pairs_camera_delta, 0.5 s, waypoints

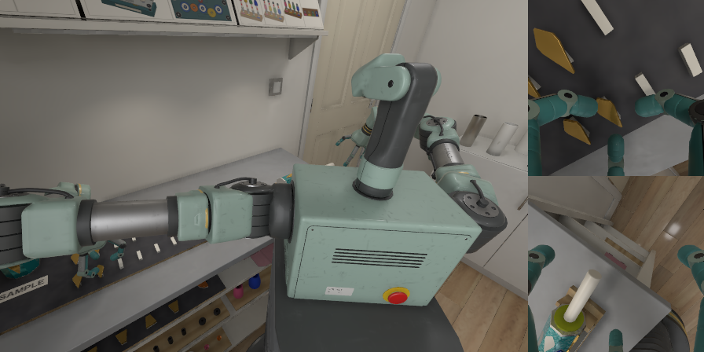R 412 -104 1172, -28 61 74, 55 74 -40, 139, tips 0 -77 147, 67 39 146, -67 38 146. L -474 256 708, -5 84 54, 86 -24 45, 43, tips 0 29 133, 25 -14 132, -26 -15 133. Base. Camera 659, 5 -84 -54

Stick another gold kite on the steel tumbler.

R: position x=+0 y=+0 z=+0 rotation rx=+0.0 ry=+0.0 rz=+0.1 grip=+1 thumb thumb_x=+0 thumb_y=+0 thumb_z=+0 index index_x=+0 index_y=+0 index_z=+0 middle middle_x=+0 middle_y=+0 middle_z=+0 | L: position x=-13 y=+18 z=+1 rotation rx=-0.1 ry=-2.3 rz=-1.2 grip=-1 thumb thumb_x=+0 thumb_y=+0 thumb_z=+0 index index_x=+0 index_y=+0 index_z=+0 middle middle_x=+0 middle_y=+0 middle_z=+0 | base forward=+0 left=+0 turn_left=+0.0
